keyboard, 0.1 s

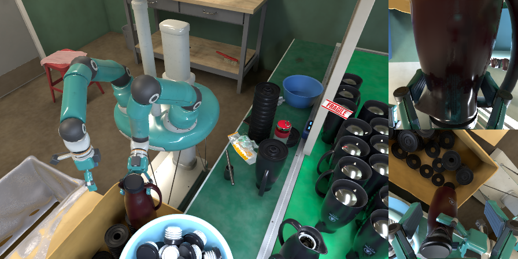R -373 776 573, 0 100 0, -22 0 97, 96. L -234 846 553, 0 34 -94, 100 0 0, 83. Camera 1011, -1 69 72, 100 2 0

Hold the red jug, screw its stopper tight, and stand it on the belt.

R> r1 i1 q11 L> a15 f8 w1 e4 x9
